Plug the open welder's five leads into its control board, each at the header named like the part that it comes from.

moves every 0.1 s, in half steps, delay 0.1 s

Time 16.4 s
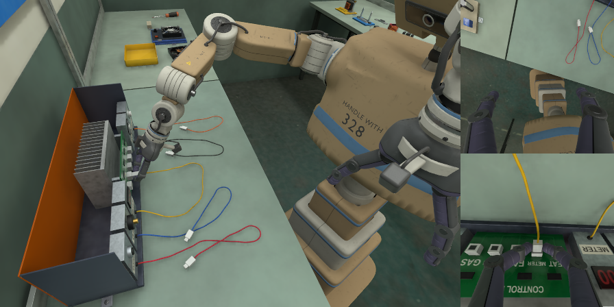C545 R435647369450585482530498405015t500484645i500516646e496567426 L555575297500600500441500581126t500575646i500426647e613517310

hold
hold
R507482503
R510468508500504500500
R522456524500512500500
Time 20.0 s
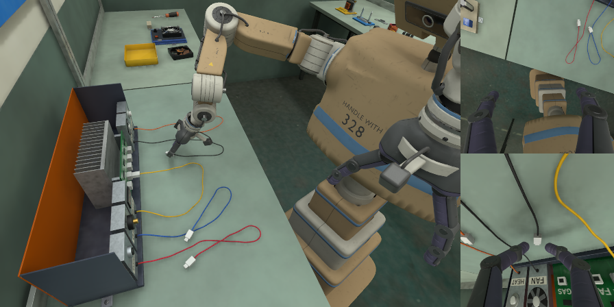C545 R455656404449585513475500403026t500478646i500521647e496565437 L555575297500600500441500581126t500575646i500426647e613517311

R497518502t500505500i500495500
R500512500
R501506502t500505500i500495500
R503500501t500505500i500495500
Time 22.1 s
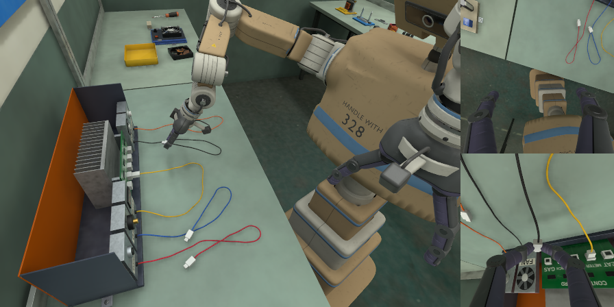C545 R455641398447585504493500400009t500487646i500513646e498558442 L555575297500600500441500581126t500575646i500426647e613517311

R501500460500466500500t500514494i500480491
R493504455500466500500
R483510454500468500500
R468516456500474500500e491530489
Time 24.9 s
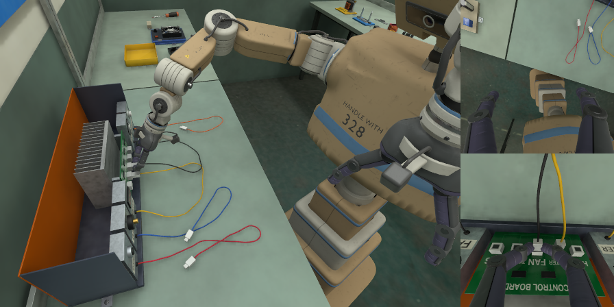C545 R433646378451586485529499404009t500488645i500513646e495567431 L555575297500600500441500581126t500575646i500426647e612517311

Rt500527484i500461474
Rt500528483i500460473
hold
R488494496t500527484
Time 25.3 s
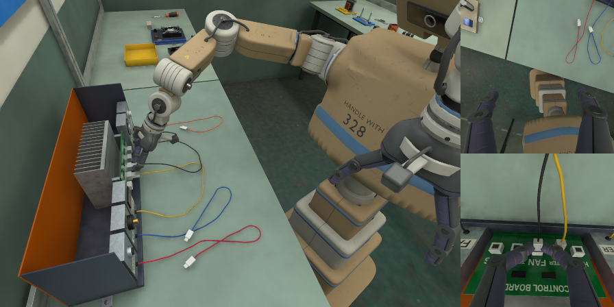C545 R432646378451586485529500404008t500488645i500513645e495567431 L555575297500600500441500581126t500575646i500426647e612518311

R499494498
R510494501
R511494503
hold
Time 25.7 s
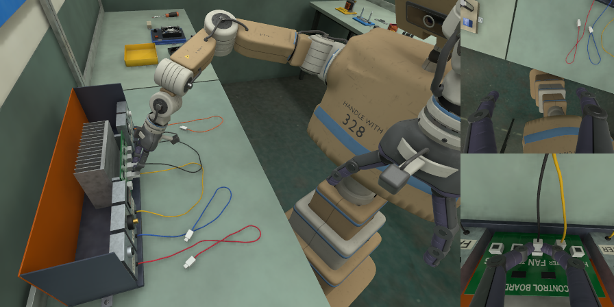C545 R433646378450585484529499404008t500488645i500513646e495567433 L554576296500600500441500581126t500575646i500426647e612517311

Rt500523488i500466480
hold
Rt500525486i500463477
Rt500528483i500460473
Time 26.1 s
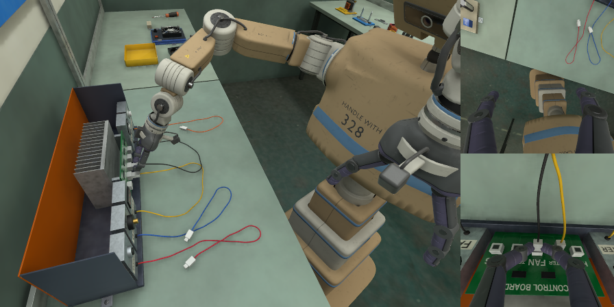C545 R433646378450585484529499404008t500488645i500513646e495567433 L554575297500600500441500581126t500575646i500426647e613517311

hold
R499496498
R493498497
R493498497t500526485i500462476
Rt500519490i500471484
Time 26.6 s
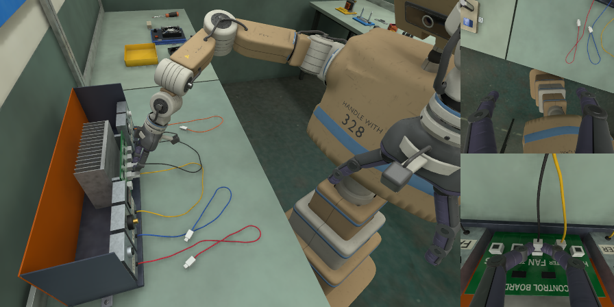C545 R433646378450585484529499404008t500488645i500513646e495567432 L555575297500600500441500581126t500575646i500426647e613517311

R500498500t500507497i500489496
R506498501t500499500i500501500
Rt500497500i500503500
Rt500498500
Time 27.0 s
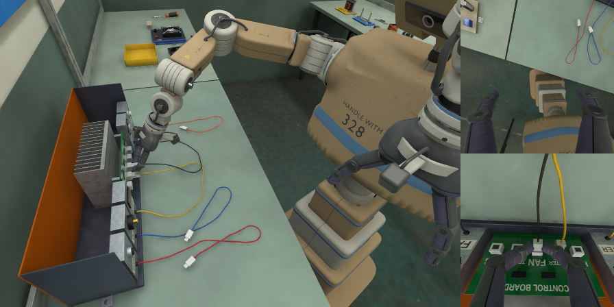C545 R433646378450585484529499404013t500486645i500515646e495567433 L554575297500600500441500581126t500575646i500426647e612517311

hold
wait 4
R506498501
hold
hold
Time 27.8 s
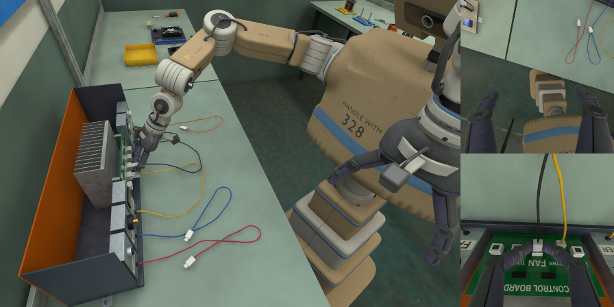C545 R433646379450585484529499404014t500485645i500516646e495567433 L555575297500600500441500581126t500575646i500426647e613517311

hold
R506484499
R511470495500498500500
R526458482500492500500e506472499
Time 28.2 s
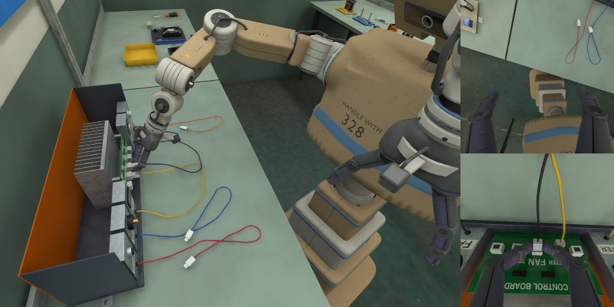C545 R434644378450585484529499404015t500485645i500516646e496566434 L555575297500600500441500581126t500575646i500426647e613517311

R545454466500484500500t500496500i500504500
R564470447501476502500t500495501
R575488435501470502500t500495501i500504501
R579500430502466499500
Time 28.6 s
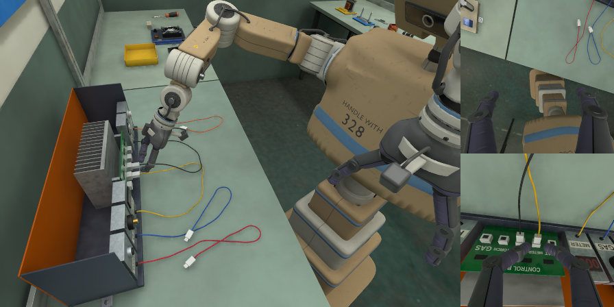C545 R445639368452585476544500410023t500480646i500520646e497561433 L555575297500600500441500581126t500575646i500426647e613517310

R579502430502466499500
R581504429500466500500t500499500e502496468
R581504429500468500500e503494467
R579502430500468500500e504498460
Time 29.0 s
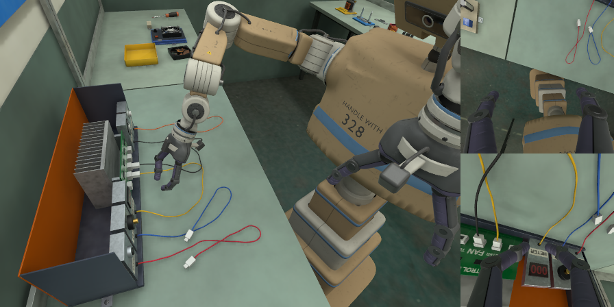C545 R462640353459585466564500423025t500479646i500521647e497560427 L555575297500600500441500581126t500575646i500426647e613517311

R580504427500466500500e504502460
R579512426500466500500e505508450
R572522430500470500500e505516450
R551540445499478498500e502530457
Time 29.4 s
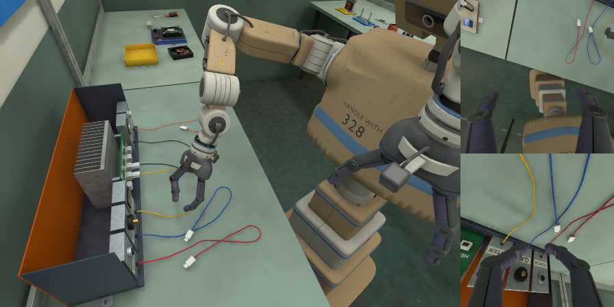C545 R477643338468585458580501440025t500479646i500521647e498561417 L555575297500600500441500581126t500575646i500426647e613517311

R528550462499486498500e501534467
R511544479
R504530491
hold
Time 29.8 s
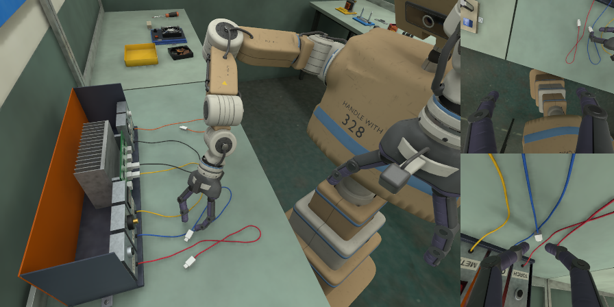C545 R481652332471585456584500445025t500479646i500521647e498567412 L555575296500600500441500581126t500575646i500426647e613517311

R501500502
hold
hold
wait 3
R501498497504494502500
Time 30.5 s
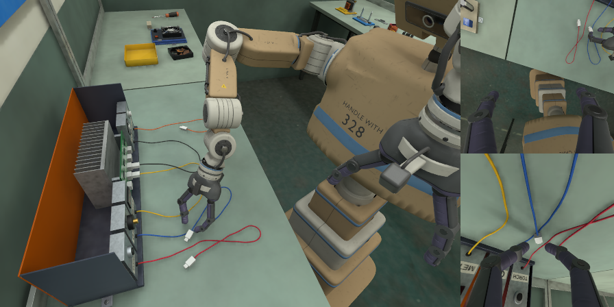C545 R481653333471585456583500445025t500479646i500521647e498567412 L555575297500600500441500581126t500575646i500426647e613517311

R499502491508488505500
R499508487512484509500
R496514486514482508500
R497518488513484506500
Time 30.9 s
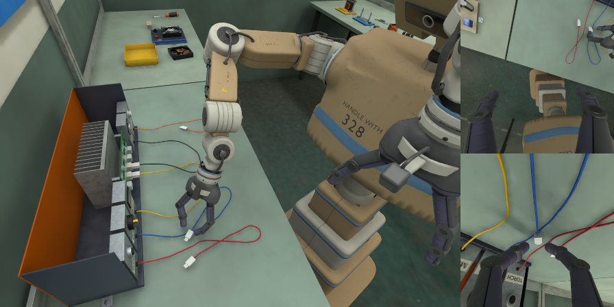C545 R480655330472587460589508454025t500479646i500521647e500568407 L555575296500600500441500581126t500575646i500426647e613517311

R499520491508490505500t500505500i500494500
R501516494
R501510497501498502500t500505500i500494500
Rt500505500i500494500
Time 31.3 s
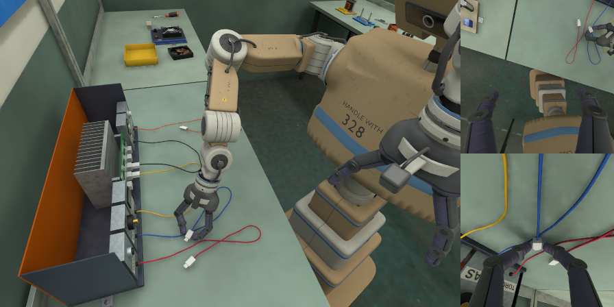C545 R479659329472588462591511459015t500483646i500515647e501570404 L555575296500600500441500581126t500575646i500426647e613517311

Rt500505500i500494500
Rt500501499i500498499
R501500502t500511495i500482492
Rt500522488i500467480
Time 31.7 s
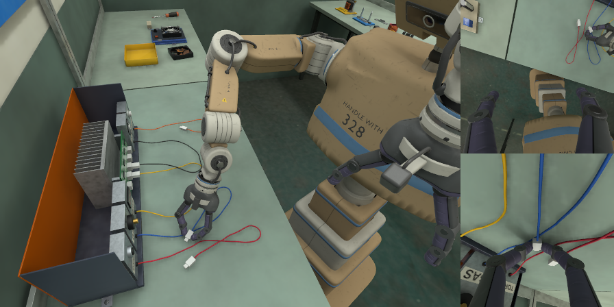C545 R479659329472588462591511459011t500485646i500513647e501570404 L555575296500600500441500581126t500575646i500426647e613517311

Rt500523488i500467480
Rt500516493i500477488
Rt500512495i500481491
R503496501
R503484501
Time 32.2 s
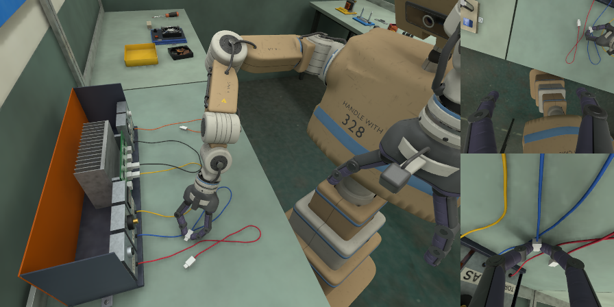C545 R479659329472588462591511459009t500486645i500512646e501570404 L555575296500600500441500581126t500575646i500426647e613517311

R503468501
R502446503500502500500
R499426510500504500500
R489418532497510499500
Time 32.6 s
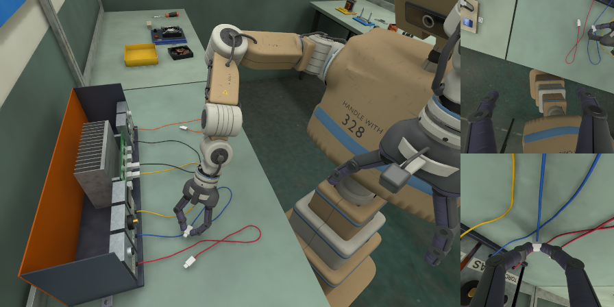C545 R479649330471588462590511458009t500486645i500512646e501564406 L555575296500600500441500581126t500575646i500426647e613517311

R480428559497518499500t500515494i500479490e495454553
R470454582497528499500t500518492i500475487e492466564
R466482594496532500500t500521490i500471484
R465498599494532499500t500523488i500468481
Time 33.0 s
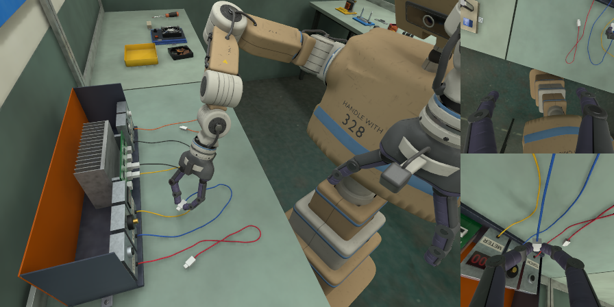C545 R473640345465587465581509442009t500486645i500512646e499557420 L555575297500600500441500581126t500575646i500426647e613517311

R463500600494532499500t500518491i500475486
R463500600496534500500t500513494i500481491
R465502599496534500500e500506568
R463502600497534499500
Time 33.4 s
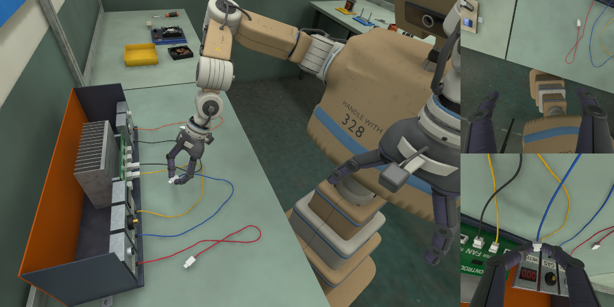C545 R464641366458586470566506425009t500486645i500512646e497559437 L555575297500600500441500581126t500575646i500426647e613517310

R463500600494534499500
R463500600494534499500
R460500600496534500500
R455504591496532500500
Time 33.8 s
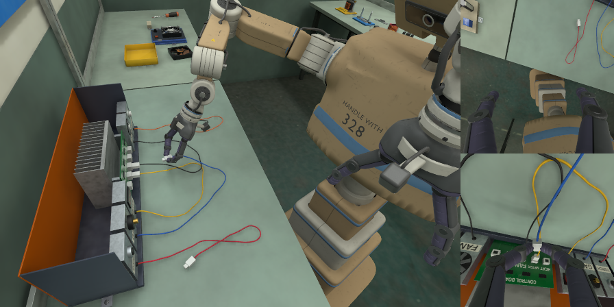C545 R456641387452585478546502411009t500486645i500512646e499563452 L555575297500600500441500581126t500575646i500426647e613517310

R445510583497530499500
R439514557497524499500
R438516529498516501500t500514494i500479490
R454514505t500517492i500475487
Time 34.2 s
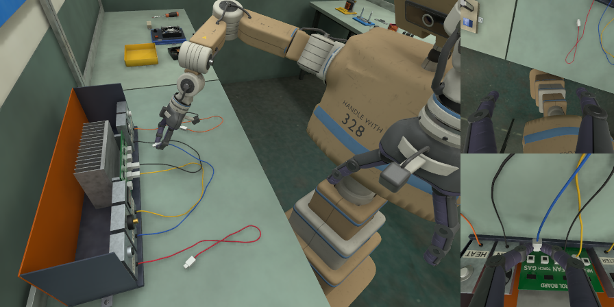C545 R443645400450585484530499404009t500486645i500512646e500567457 L555575297500600500441500581126t500575646i500426647e613517310

R472508496t500520490i500471484
R488502496t500519491i500472485
R499498498t500513494i500481491
hold
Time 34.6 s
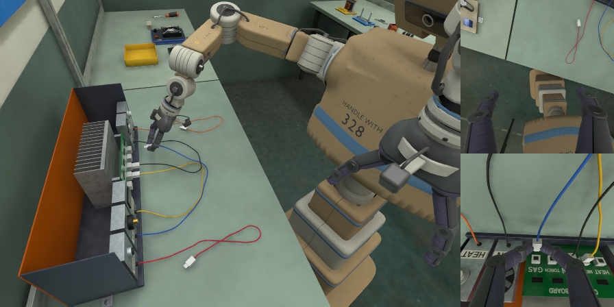C545 R439646400449585484529500404009t500486645i500512646e499567455 L555575297500600500441500581126t500575646i500426647e613517310

hold
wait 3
R491494496499500498500
R476492491495502496500
R470492490
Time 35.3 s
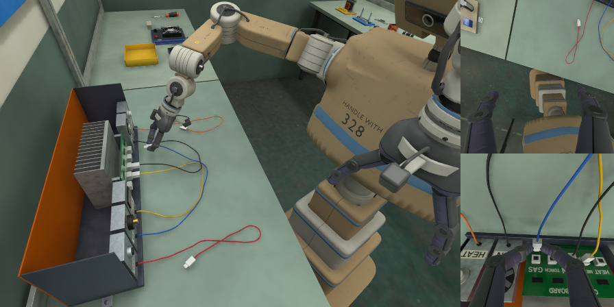C545 R437646399450585484529499404009t500486645i500512646e499568454 L555575297500600500441500581126t500575646i500426647e613517310

R470494490
R476494491
R481494493
R482496494
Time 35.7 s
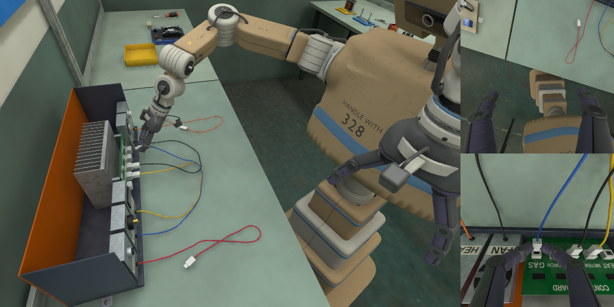C545 R431646397451585483528497404009t500486645i500512646e498568450 L555575297500600500441500581126t500575646i500426647e613517310

R483498496
R485498495
R481494493t500515493i500476488
R476496491t500518491i500472485
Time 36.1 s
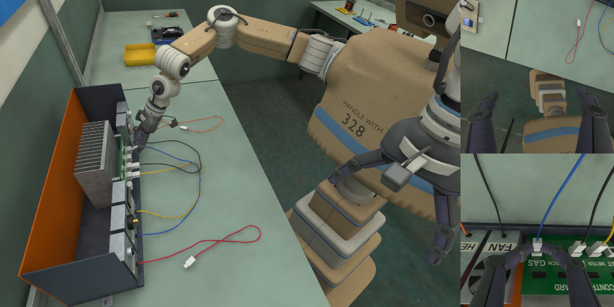C545 R429646397451586483528497404009t500487645i500512646e497568447 L555575297500600500441500581126t500575646i500426647e612517310

R473496491t500521490i500468482
R474498492t500523488i500465479
Rt500526486i500462476
Rt500527485i500461474
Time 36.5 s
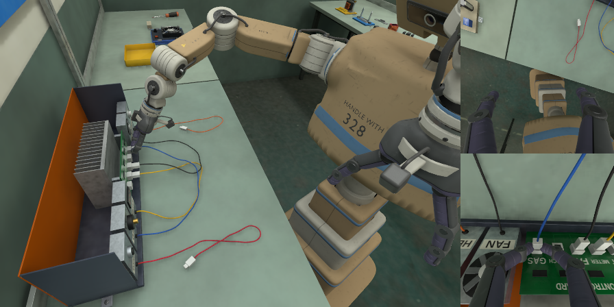C545 R426646396452586483529497404008t500487645i500512645e496569445 L555575297500600500441500581126t500575646i500426647e612517310

hold
hold
R498494497
R509492499
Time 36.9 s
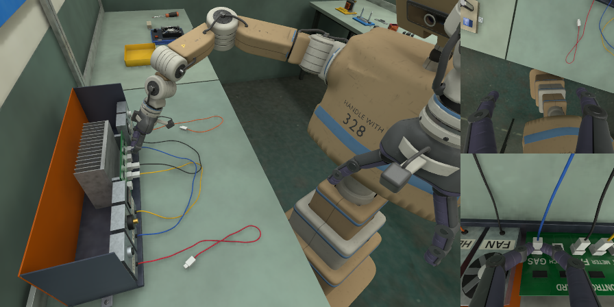C545 R426646396451586483528497404008t500487644i500512645e496569445 L555575297500600500441500581126t500575646i500426647e612517310

R510492501
R510494501
Rt500524487i500465478
Rt500521489i500468481
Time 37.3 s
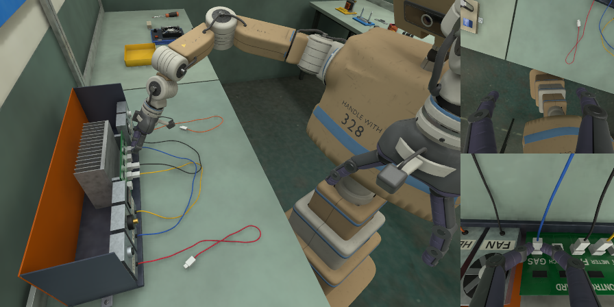C545 R427646396450585483528497404008t500487645i500512645e497569447 L554575296500600500441500581126t500575646i500426647e613517310

Rt500524487i500464478
Rt500527485i500461474
hold
R502494499
R493496497
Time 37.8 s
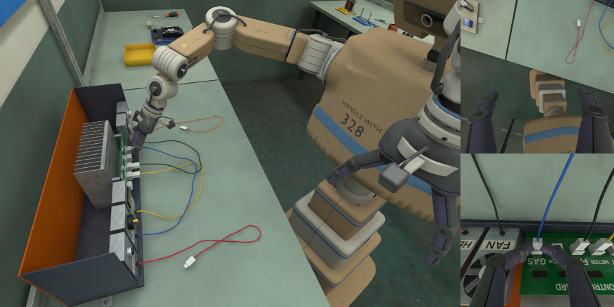C545 R427646396450585483528497404008t500487645i500512645e497569447 L554575297500600500441500581126t500575646i500426647e613517310

R492496495
R493498497t500522488i500467480
R499498498t500510496i500484493
R504498500t500499500i500500501
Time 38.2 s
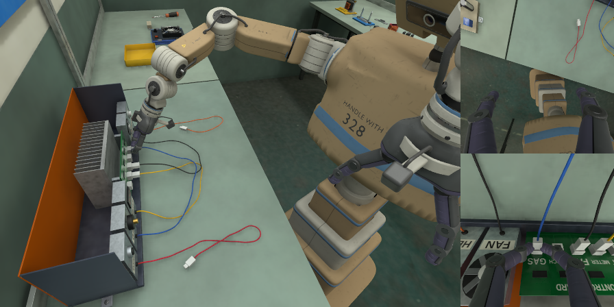C545 R426646396451585483528497404009t500487645i500512646e497569446 L555575297500600500441500581126t500575646i500426647e612517310

R506498501t500498500i500502500
R506498501500500500500
hold
hold
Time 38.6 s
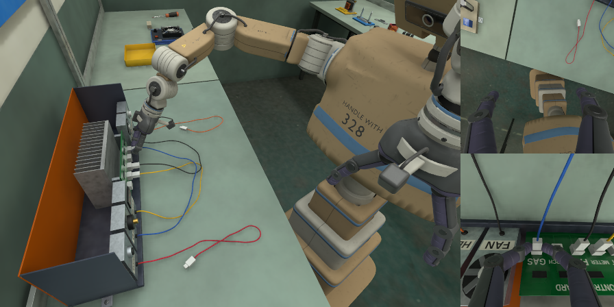C545 R426646396451585483528497404014t500484645i500514646e497569446 L554575296500600500441500581126t500575646i500426647e613517310

R507482503
R511468507500502500500
R527456521500510500500
R545456538500518500500t500496500i500505500
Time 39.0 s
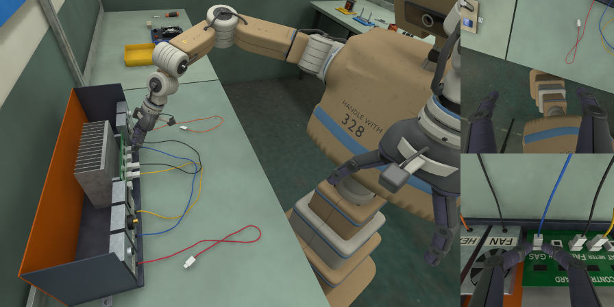C545 R429641398450585484526497403013t500485645i500514646e498567450 L554575296500600500441500581126t500575646i500426647e613517310

R561472557503526501500t500495501i500506501
R572492571503532501500e520494551
R578500577503536501500t500497501e519498547
R580504580502538499500e518502541
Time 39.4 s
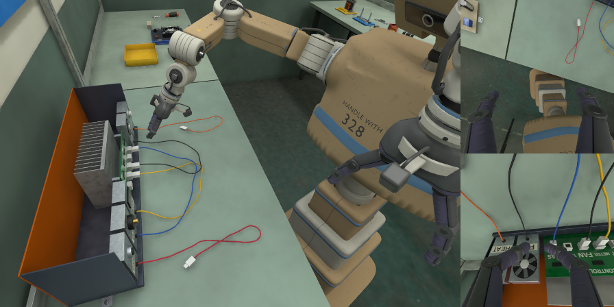C545 R442639412447585496505498400024t500480646i500520647e502565461 L555575297500600500441500581126t500575646i500426647e613517310

R579504578502538499500i500501500
R579506578502538499500
R576512578503538501500e515496524
R571522576504536500500e513482518
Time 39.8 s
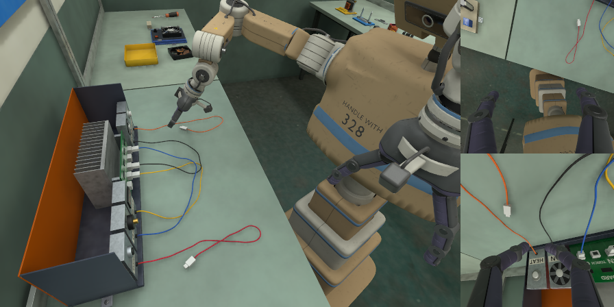C545 R458641428448585510479498402025t500479646i500521647e506566469 L555575297500600500441500581126t500575646i500426647e613517310

R551540560503528498500e506490506
R527552540503518498500
R508546521502508499500
R501528509
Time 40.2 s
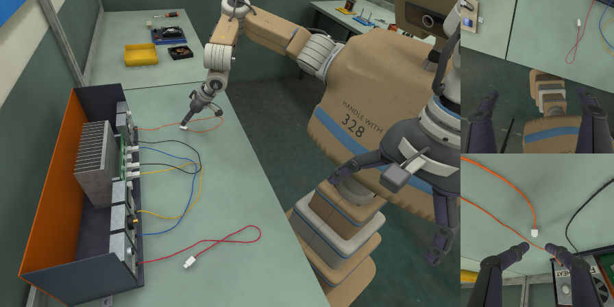C545 R464650438450585518465500406026t500479646i500521647e507567470 L555575297500600500441500581126t500575646i500426647e612517311

R502514503
hold
hold
hold
hold
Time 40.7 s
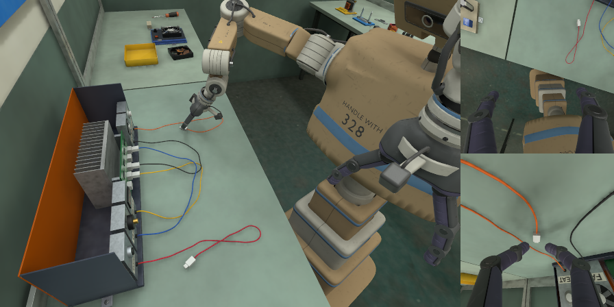C545 R464652438450585518465500406026t500479646i500521647e507568471 L555575297500600500441500581126t500575646i500426647e612517311

hold
R502496499
hold
R503496498
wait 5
R498500501
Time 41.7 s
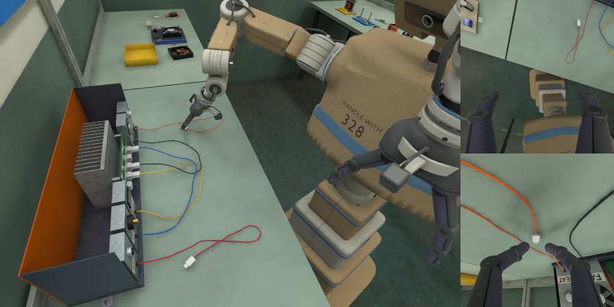C545 R464652438450585518465500406026t500479646i500521647e506568470 L555575297500600500441500581126t500575646i500426647e612517311

R494508506
R491516508e501516506
R491520508e499526506
R491520505e497524502
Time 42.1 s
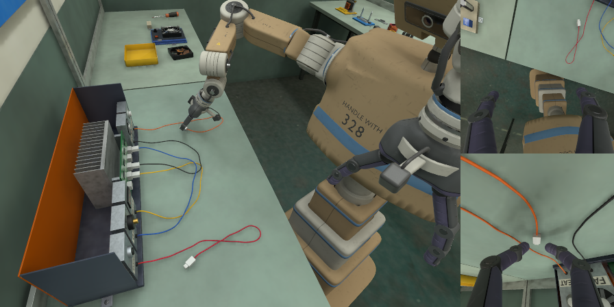C545 R462656439451585518465500406026t500479646i500521647e507571471 L555575297500600500441500581126t500575646i500426647e612517311

R498518504t500505500i500495500e498516501
R501512502e497510499
R503506501t500505500i500495500
R502500499t500505500i500495500
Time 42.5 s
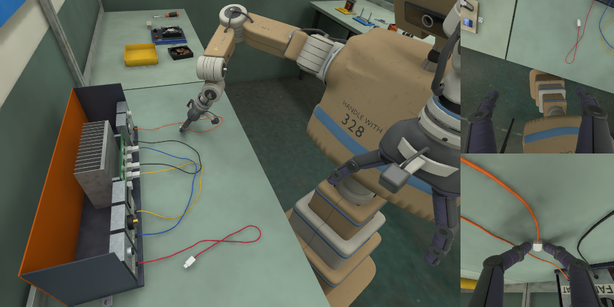C545 R461659440450585519465500406016t500483646i500516647e507573472 L555575297500600500441500581126t500575646i500426647e612517310

R502498499t500505500i500495500
Rt500505500i500495500
Rt500506497i500491496
Rt500517492i500475487
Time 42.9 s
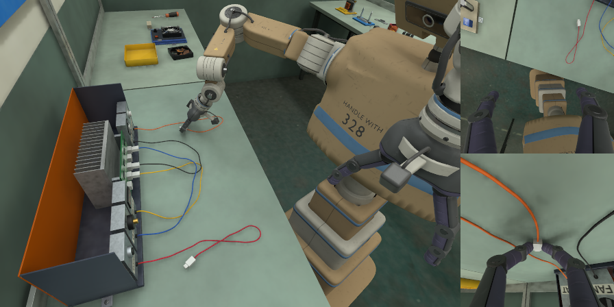C545 R461659440450585518465500406011t500486646i500514647e507573472 L555575297500600500441500581126t500575646i500426647e612517310

R503498501500502500500t500526484i500462475
Rt500528483i500460473
Rt500526485i500463476
Rt500519490i500470483
